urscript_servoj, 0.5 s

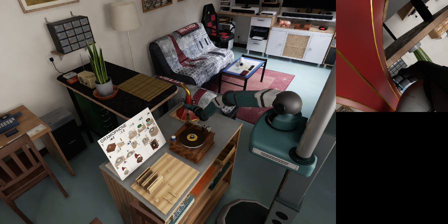R joints 20 107 40 -63 -94, 775 -291 145, 54 -83 12, 84 55 0, 50, tips 15 14 124, 24 81 125, 7 78 125. Torso joints 925. Base. Camera -8 891 1107, 52 -60 -60, -79 -61 -7
servoj([0.3419, 1.8659, 0.7005, -1.0938, -1.6468])
rq_move(121)
set_thumb([0.015, 0.014, 0.124])
set_index([0.024, 0.081, 0.125])
set_middle([0.007, 0.078, 0.125])
set_torso([0.925])
set_base([0.000, 0.000, 0.0000])

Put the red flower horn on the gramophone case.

servoj([0.3415, 1.7909, 0.8106, -1.1225, -1.6468])
rq_move(161)
set_thumb([0.018, 0.051, 0.114])
set_index([0.023, 0.062, 0.123])
set_middle([0.006, 0.058, 0.119])
set_base([0.000, 0.000, 0.0005])
